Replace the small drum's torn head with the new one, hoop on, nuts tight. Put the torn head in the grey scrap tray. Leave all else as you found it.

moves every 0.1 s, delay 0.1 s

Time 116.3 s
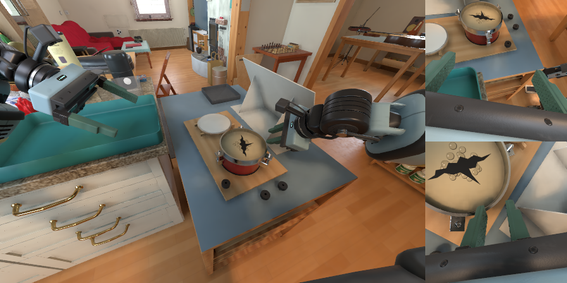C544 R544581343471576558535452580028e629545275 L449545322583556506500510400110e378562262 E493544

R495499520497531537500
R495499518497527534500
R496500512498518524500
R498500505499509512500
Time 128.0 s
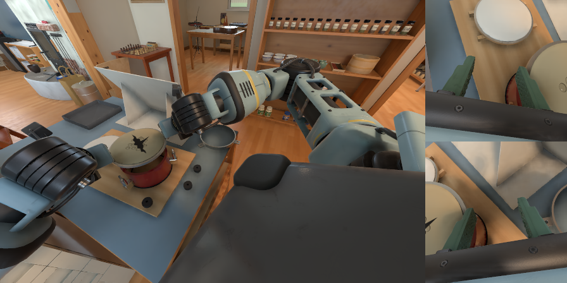C544 R459580349455567558578498563060e551538355 L412579311450567555575502567059e405565215 E447544

hold
hold
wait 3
B500500499
B500499496
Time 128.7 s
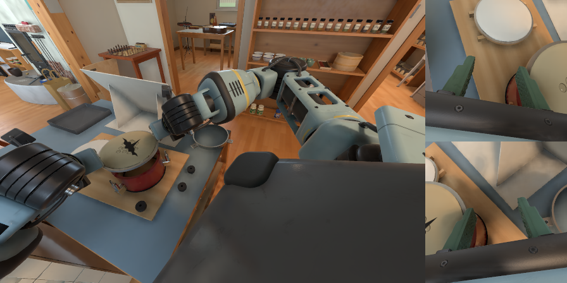C544 R455580348453567557576498565060e547538357 L410579308448567553572501569059e405565212 E446544

B500498493
B500498491
B500497489
B500497487
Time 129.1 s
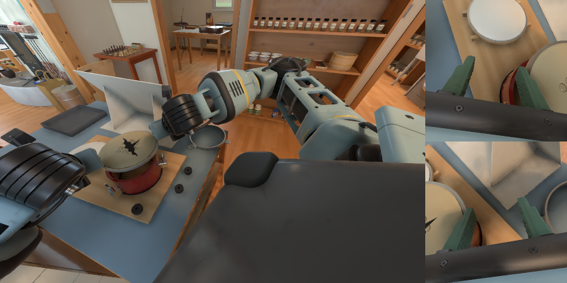C544 R455580348453567557576498565060e547538357 L410579308448567553572502569059e405564211 E446544

B500496485
B500496484
B500496484
B501496484
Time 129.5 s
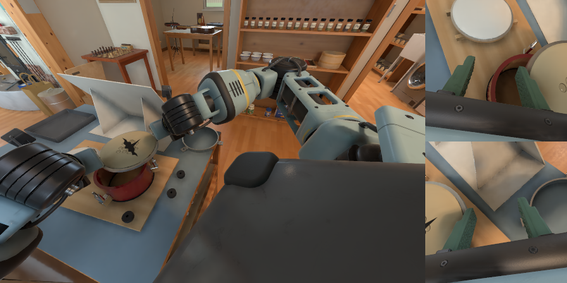C544 R455580348453567557576498565060e546538357 L410579308448567553572502569059e405564211 E446544

B501496484
B500496485
B500497487
B500497488
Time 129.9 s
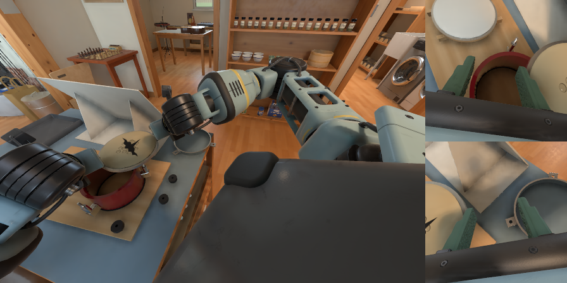C544 R455580348453567557576498565060e547538357 L410579308448567553572502569059e405564212 E446544

B500498490
B500498492
B500499495
hold
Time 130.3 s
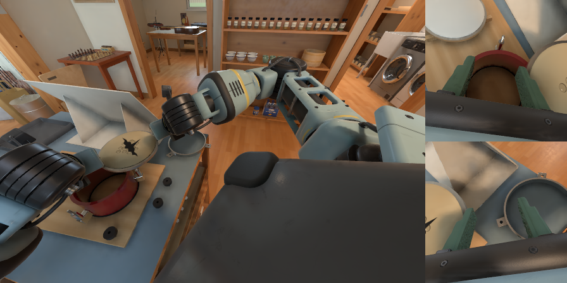C544 R455580348453567557576498565060e547538357 L410579308448567553572502569059e405564212 E446544

B500499499
B500499497
B500499494
B500498491
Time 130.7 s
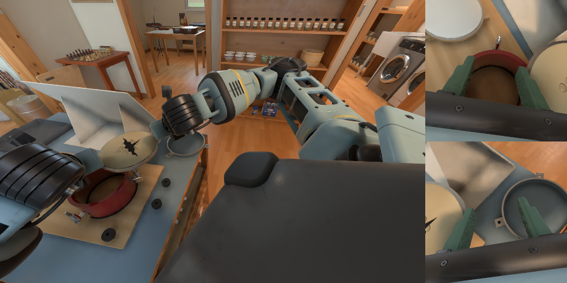C544 R455580348453567557576498565060e547538357 L410579308448567553572502569059e405564212 E446544

B500497489
B500497487
B500496486
B501496485
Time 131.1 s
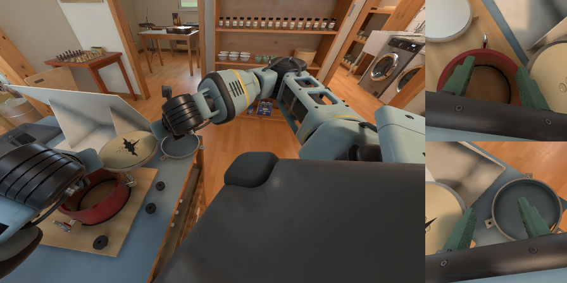C544 R455580348453567557576498565060e546538357 L410579308448567553572502569059e405564211 E446544

B501496484
B500496484
B500496484
R494498493 B500496485
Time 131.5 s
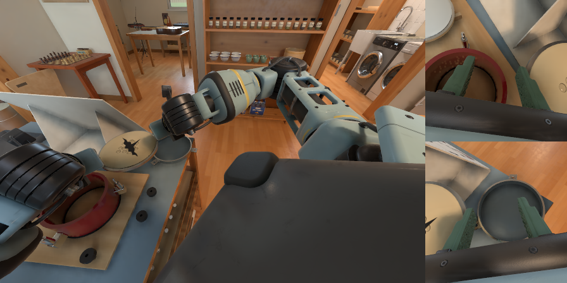C544 R455580348453567557576498565060e547538357 L410579308448567553572502569059e405565212 E446544

B500497486
B500497487
B500497489
B500498492
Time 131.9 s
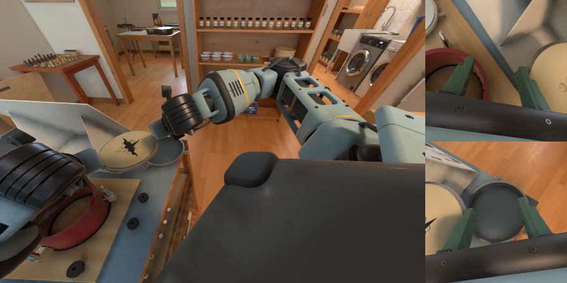C544 R455580348453567557576498565060e547538357 L410579308448567553572502569059e405565212 E446544

B500499494
hold
B500499499
B500499498
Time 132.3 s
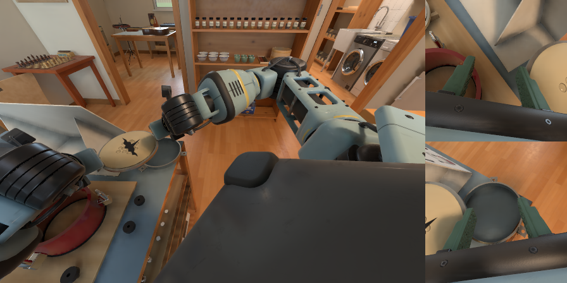C544 R455580348453567557576498565060e547538357 L410579308448567553572502569059e405565212 E446544

B500499495
B500498492
B501497489
B501497487
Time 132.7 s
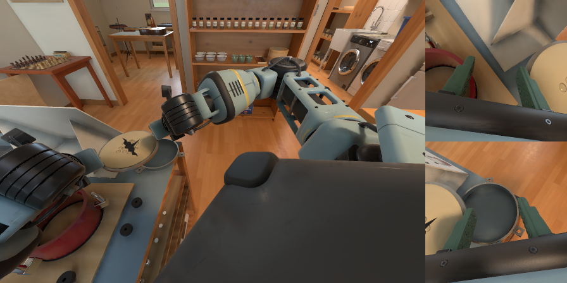C544 R455580348453567557576498565060e547538357 L410579308448567553572501569059e405565212 E446544

B500497486
B500496485
B500496484
B500496484
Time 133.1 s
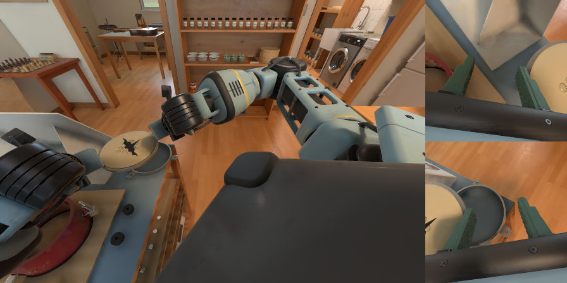C544 R455580348453567557576498565060e546538357 L410579308448567553572501569059e405565211 E446544

B500496484
B500496485
B500496486
B500497487
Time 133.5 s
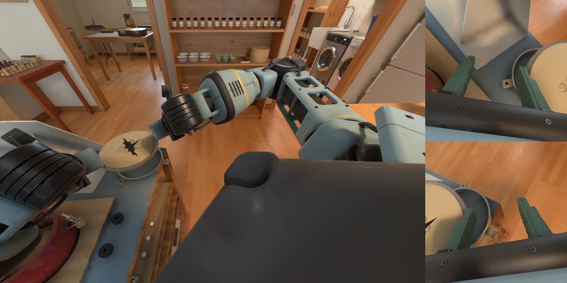C544 R455580348453567557576498565060e547538357 L410579308448567553572502569059e405565212 E446544

B500498489
B501498491
B501498494
B500499497
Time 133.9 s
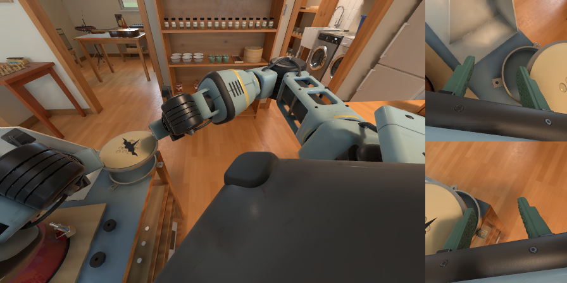C544 R455580348453567557576498565060e547538357 L410579308448567553572502569059e405565212 E446544

B500500498
B500499495
B500498491
B500497491
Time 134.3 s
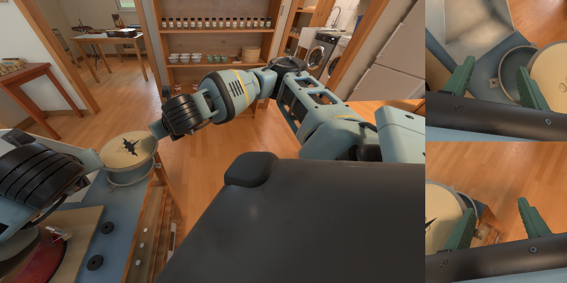C544 R455580348453567557576498565060e547538357 L410579308448567553572501569059e405565212 E446544

B500498494
hold
hold
hold
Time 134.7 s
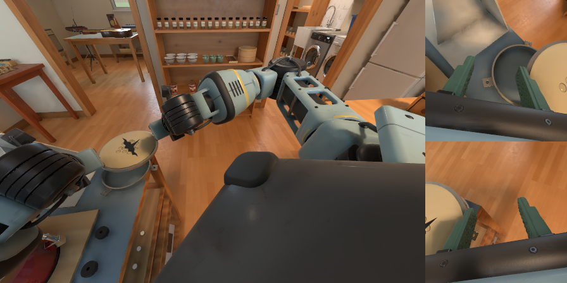C544 R455580348453567557576498565060e547538357 L410579308448567553572502569059e405565212 E446544

hold
hold
hold
B501499499
B502497499
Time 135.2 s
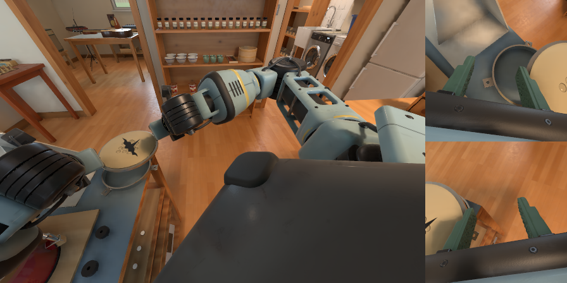C544 R455580348453567557576498565060e547538357 L410579308448567553572501569059e405565212 E446544

B503496498
B503495497
B504493497
B505492497
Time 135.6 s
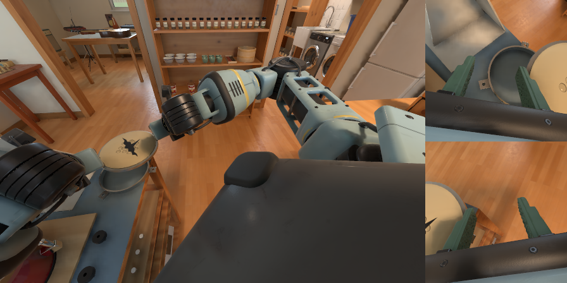C544 R455580348453567557576498565060e547538357 L410579308448567553572501569059e405564212 E446544

B505492496
B505492495
B506492496
B506492496
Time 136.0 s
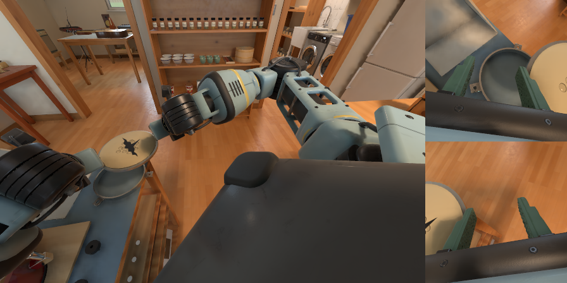C544 R455580348453567557576498565060e547538356 L410579308448567553572502569059e405565211 E446544

B505492496
B505493496
B504493497
B504494497
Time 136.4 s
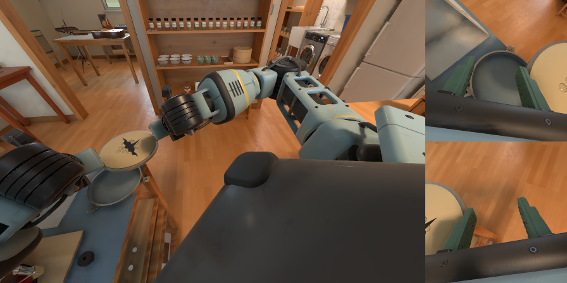C544 R455580348453567557576498565060e547538356 L409579308448567553572502569059e405565211 E446544

B503495497
B502496498
hold
B501499500
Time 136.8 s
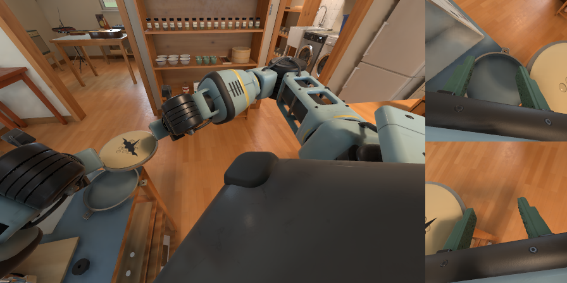C544 R455580348453567557576498565060e547538357 L410579308448567553572502569059e405564212 E446544

hold
B501499499
B502497498
B503495497
